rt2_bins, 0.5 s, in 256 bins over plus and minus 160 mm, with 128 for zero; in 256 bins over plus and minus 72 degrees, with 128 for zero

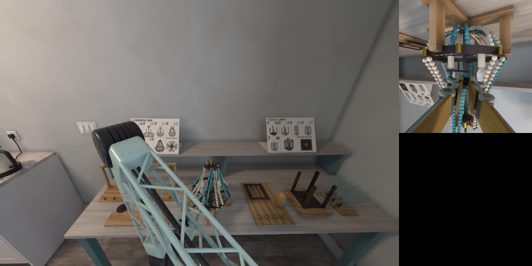R 636 193 193, 88 -44 -18, 47 87 14, 11. Base. Camera 72 209 907, 91 -1 -42, -1 -100 0

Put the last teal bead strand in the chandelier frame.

0 136 126 117 123 131 134 255 128 128 128
